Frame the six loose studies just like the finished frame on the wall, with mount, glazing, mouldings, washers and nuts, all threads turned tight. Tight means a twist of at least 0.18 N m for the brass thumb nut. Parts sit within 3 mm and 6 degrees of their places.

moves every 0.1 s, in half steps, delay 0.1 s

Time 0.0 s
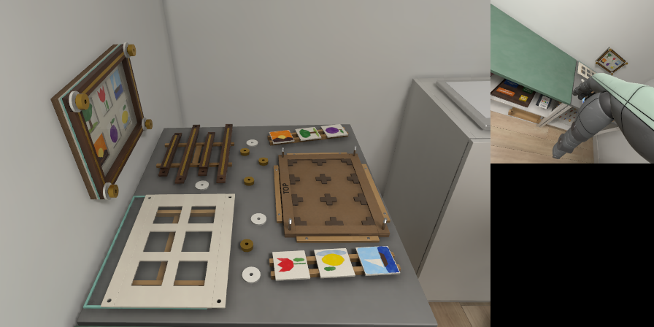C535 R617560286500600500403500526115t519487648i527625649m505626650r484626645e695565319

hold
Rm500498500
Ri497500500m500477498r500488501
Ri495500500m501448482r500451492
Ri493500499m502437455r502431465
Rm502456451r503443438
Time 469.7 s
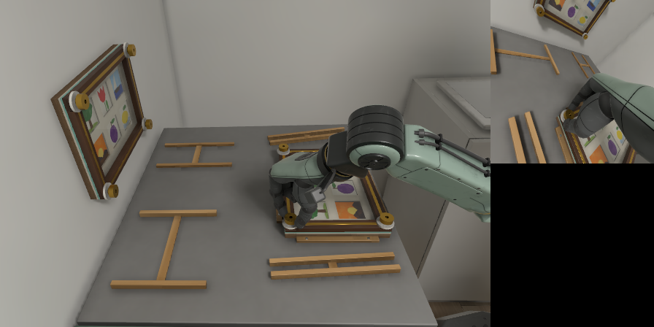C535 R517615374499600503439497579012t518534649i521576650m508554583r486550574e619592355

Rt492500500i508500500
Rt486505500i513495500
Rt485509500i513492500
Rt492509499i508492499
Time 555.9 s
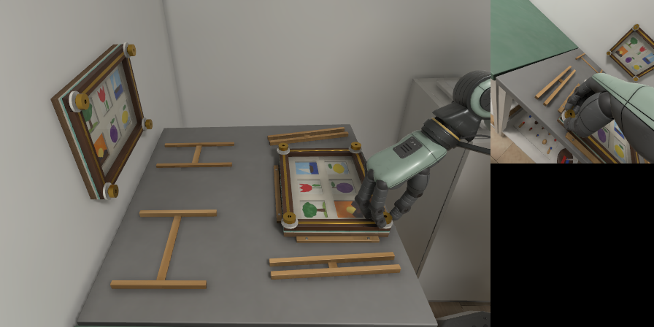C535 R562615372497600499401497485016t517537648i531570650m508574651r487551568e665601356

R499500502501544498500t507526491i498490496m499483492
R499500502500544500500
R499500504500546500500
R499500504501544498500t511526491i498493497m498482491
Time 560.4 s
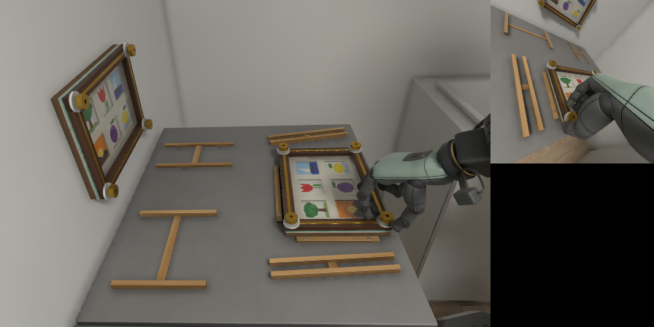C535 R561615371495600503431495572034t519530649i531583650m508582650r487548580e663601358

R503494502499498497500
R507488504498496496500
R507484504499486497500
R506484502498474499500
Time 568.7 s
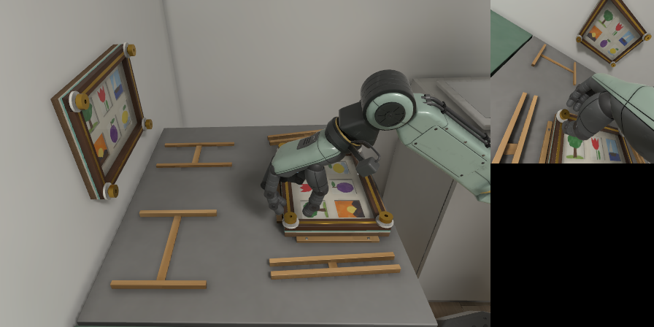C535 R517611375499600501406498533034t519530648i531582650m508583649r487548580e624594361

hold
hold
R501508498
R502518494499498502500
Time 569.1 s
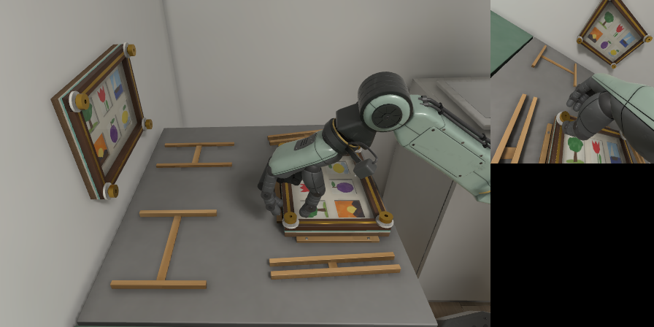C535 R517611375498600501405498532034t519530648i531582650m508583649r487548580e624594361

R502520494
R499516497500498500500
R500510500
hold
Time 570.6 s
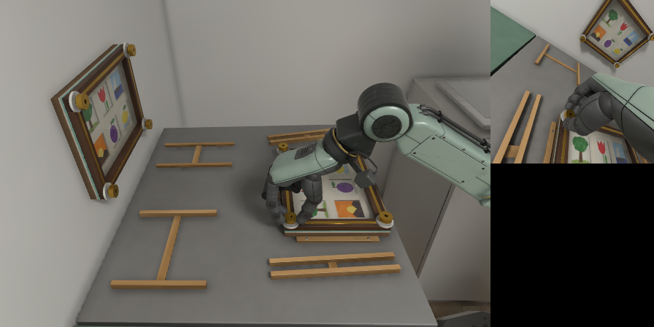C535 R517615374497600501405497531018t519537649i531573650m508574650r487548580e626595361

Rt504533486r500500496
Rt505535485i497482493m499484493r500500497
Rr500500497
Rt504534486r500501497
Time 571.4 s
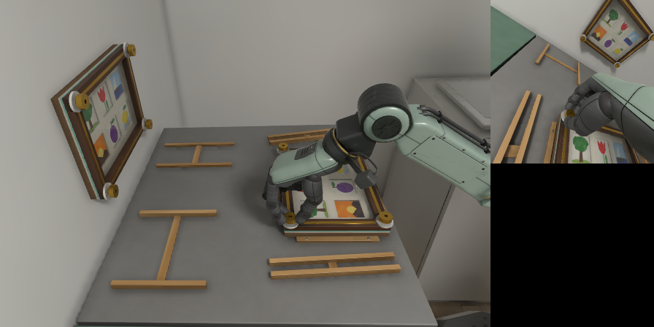C535 R517615374497600501405497531013t519539648i531572650m507571649r487550570e626595361

R498498499500516500500t504528489i498485494r500501498
R500498500500526500500m500487494r500502499
R500498500500530500500i497486495
R500498500500532500500t506527490
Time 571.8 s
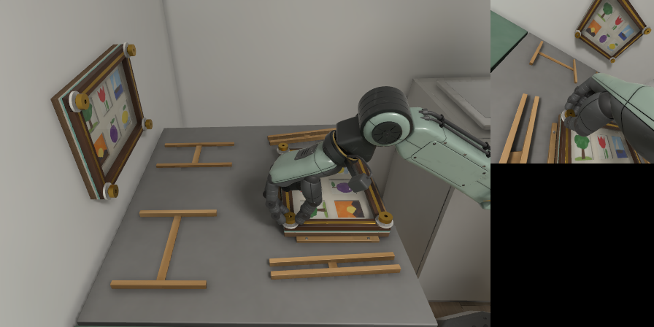C535 R517615374497600501409497542013t517539648i532571649m508572649r487551567e626595360

R499498502500534500500
R501498503500534500500
R501498503500528500500
R501498503501520498500t512527491
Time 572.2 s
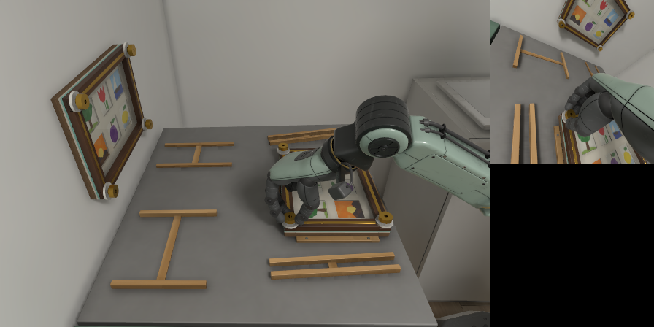C535 R516615374497600501421497561014t514539648i531571650m508573650r487552567e623594358

R503498502501516498500
R503498502500512500500t514527491i498489496
R502498501500512500500
R502498501500512500500t516527491
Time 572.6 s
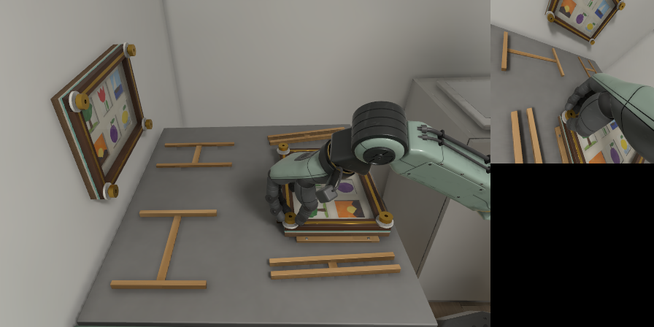C535 R516615374498600502430497572014t512539648i531570649m508573650r487552567e621593356

R502498501500512500500
R500498500500512500500t516526491m499487494
R498500499500512500500t514525491i496486495m499490495
R500498500500512500500
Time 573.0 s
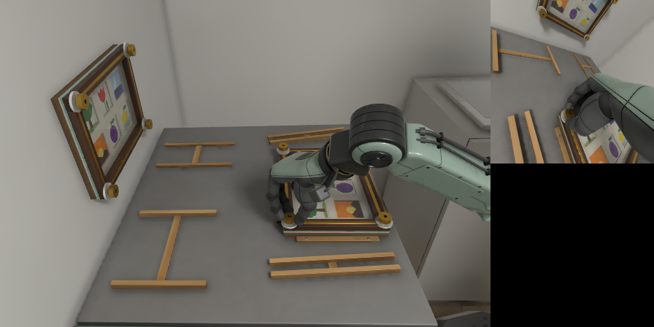C535 R517615374498600502437497577013t515539648i532572650m508570649r487552567e620592356

R501498498500512500500
R500500500501514498500
R500498500499518497500t515525491i496485494m500491496
R500498500498526499500
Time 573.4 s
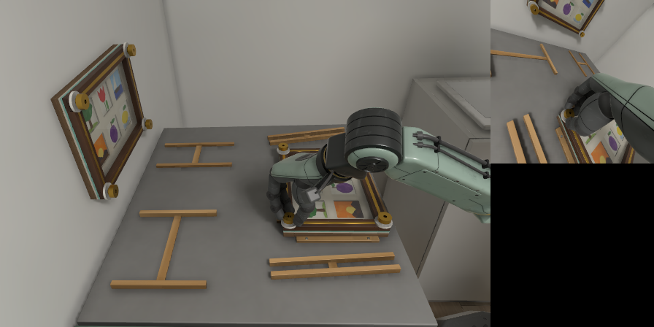C535 R517615374497600502443497582013t515540648i532572650m507570649r487552567e618591355

R500500500500526500500
R502500501500520500500
R502500501500512500500t509528489i497485494m500488494
Ri497484494m500487494
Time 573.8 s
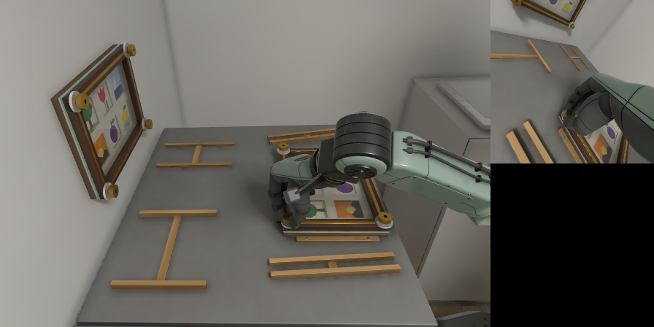C535 R516615374498600502458497591013t521539648i531571650m507572649r487552567e614590354

Rt509529489
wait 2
Rt504515495i498492497m500493497
Rt500499500i499500500m500499500
Ri500501500m500501500
hold
R502500501500502500500t501500500i500501500m500501500
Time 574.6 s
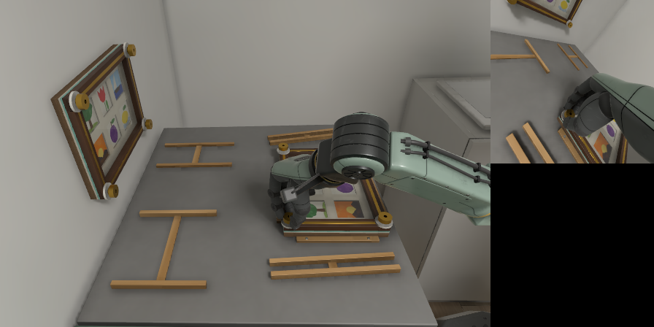C535 R516615374498600502460497592017t520537649i532572650m508573649r487552567e614589354

Rm500501500
Rt501496500i500505500m500505500r500500501
Rt500492499i500510499m500509500r500498505
Ri499511499m500507500r500499506
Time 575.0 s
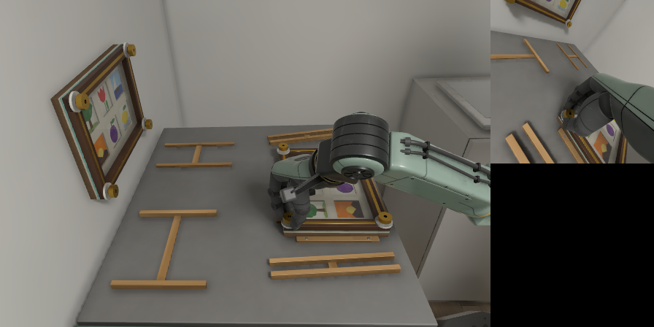C535 R517615374498600502461497592020t520536649i532575650m508575649r487552568e614589354

Rt499496500i498505500r500499506
Rt499499501i499500501r500499506
Rr500498505
Rt500501500r500498504
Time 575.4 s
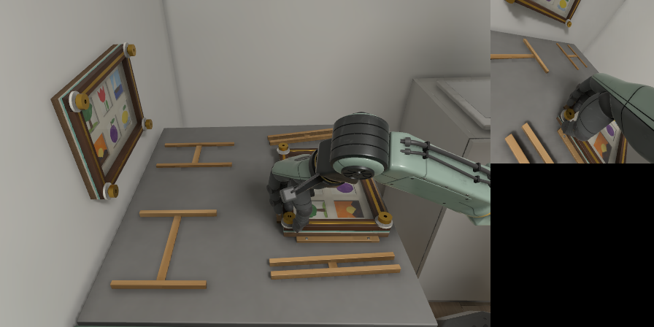C535 R517615374498600502461497592035t520529648i531584650m508582649r487550575e614589354

hold
hold
R501492498t500497500i500503500m501504501
R501482498t500493500i500507500m501507500
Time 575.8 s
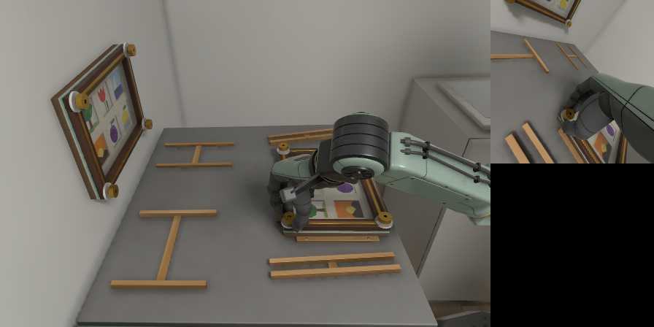C535 R517615374498600502461497592034t520530649i531583650m508582649r487548579e614589354

R500460500t500490500i500510500m500510500
R500440500t500489500i500511500m500511500
R500424500t500489500i500511500m500511500
R500420500t500491500i500509500m500509500
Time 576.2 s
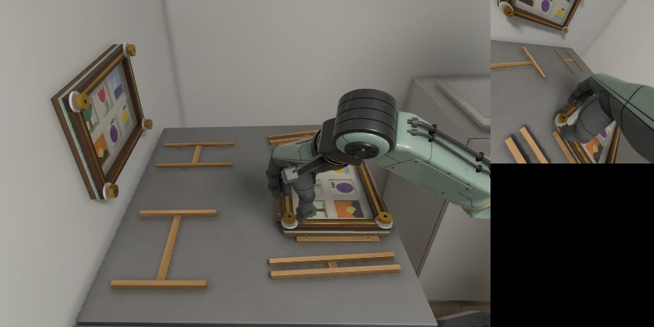C535 R517607374498600502461497592054t519520649i531593650m508593650r487548579e611588353

R499434502
R499456502
R500480500
R500494500
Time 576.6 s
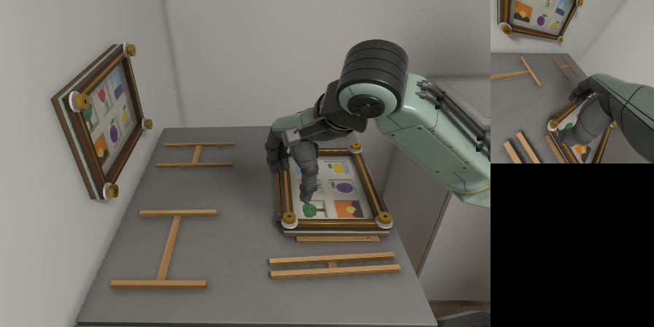C535 R517592374498600502461497592072t519511649i531602650m508602650r487548579e605584353

hold
hold
hold
hold
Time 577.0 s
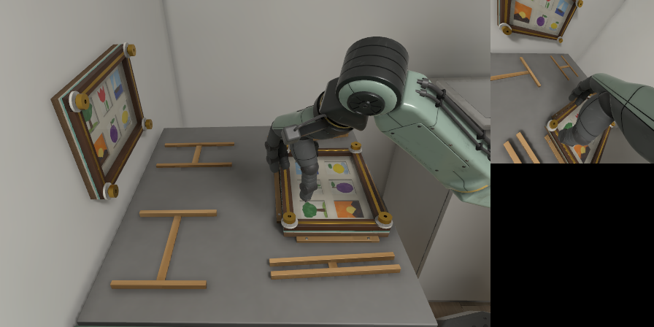C535 R517592374498600502461497592072t519511649i531602650m508602650r487548579e604584353

hold
hold
hold
hold
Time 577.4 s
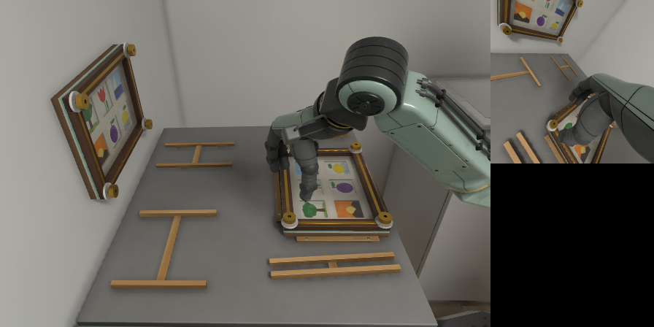C535 R517592374498600502461497592072t519511649i531602650m508602650r487548579e604584353

done
